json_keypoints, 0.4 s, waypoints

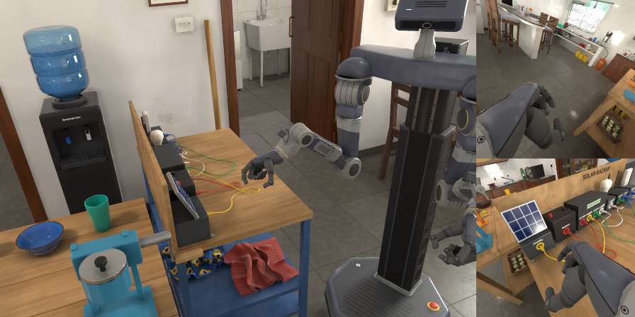R 498 -307 138, 67 25 -70, 30 -95 -6, 38, tips 14 11 114, 15 84 116, 6 44 74, -10 40 66, -21 39 60. L 450 270 151, 58 -59 -57, -71 -70 0, 12, tips 17 -28 107, 18 -67 107, 6 -43 74, -10 -40 66, -22 -40 59. Base. Camera 1265 475 815, -59 -66 -46, -73 69 -6
{"right": {"points": [417.7, -337.5, 222.0, 488.7, -279.4, 139.5, 506.3, -335.0, 136.1], "thumb": [14.3, 10.5, 114.0], "index": [15.0, 84.0, 116.0], "middle": [6.2, 43.7, 74.0], "ring": [-9.6, 40.3, 66.0], "little": [-21.1, 39.1, 59.6]}, "left": {"points": [380.6, 340.2, 219.9, 438.2, 258.6, 151.5, 461.2, 281.3, 151.3], "thumb": [17.5, -27.6, 106.6], "index": [17.6, -66.5, 107.5], "middle": [6.4, -43.3, 74.1], "ring": [-9.9, -40.2, 66.1], "little": [-21.7, -39.5, 59.2]}, "base": [0.0, 0.0, 0.000]}

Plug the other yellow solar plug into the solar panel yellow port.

{"right": {"points": [390.2, -340.0, 221.1, 446.9, -257.6, 148.3, 482.8, -305.6, 146.6], "thumb": [15.1, 9.3, 115.9], "index": [14.7, 84.0, 115.9], "middle": [6.1, 43.5, 74.0], "ring": [-9.7, 40.5, 65.9], "little": [-21.0, 39.1, 59.4]}, "left": {"points": [380.8, 340.2, 219.9, 438.3, 258.5, 151.4, 461.6, 281.6, 151.3], "thumb": [17.4, -27.7, 106.6], "index": [17.2, -67.0, 107.0], "middle": [6.4, -43.4, 74.2], "little": [-21.3, -39.6, 58.5]}, "base": [0.1, 0.0, 0.001]}
